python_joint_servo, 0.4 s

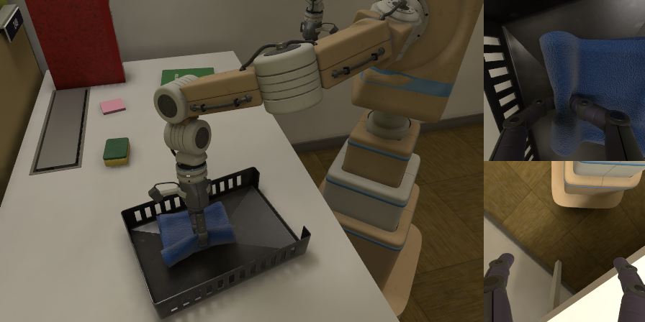R joints 98 20 -97 113 -83 3 93, 335 -153 119, 0 0 -100, 0 100 0, 126, tips 0 -74 146, 0 74 147. L joints 105 79 -125 79 -78 -5 -129, 247 652 53, -17 20 -97, 74 -62 -25, 5, tips 0 11 144, 0 -11 145. Torso joints 448. Camera -76 1031 672, 39 -67 -64, -86 -50 0
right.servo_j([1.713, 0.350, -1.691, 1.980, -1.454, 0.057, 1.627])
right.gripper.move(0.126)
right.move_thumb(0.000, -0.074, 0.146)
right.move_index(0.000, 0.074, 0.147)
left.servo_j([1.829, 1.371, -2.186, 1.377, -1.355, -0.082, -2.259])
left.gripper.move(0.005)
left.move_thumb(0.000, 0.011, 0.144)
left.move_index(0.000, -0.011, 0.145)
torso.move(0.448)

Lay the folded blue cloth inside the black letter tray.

right.servo_j([1.712, 0.350, -1.692, 1.978, -1.454, 0.057, 1.625])
left.servo_j([1.806, 1.399, -2.194, 1.363, -1.317, -0.090, -2.295])
left.gripper.move(0.028)
left.move_thumb(0.000, 0.029, 0.146)
left.move_index(0.000, -0.028, 0.146)
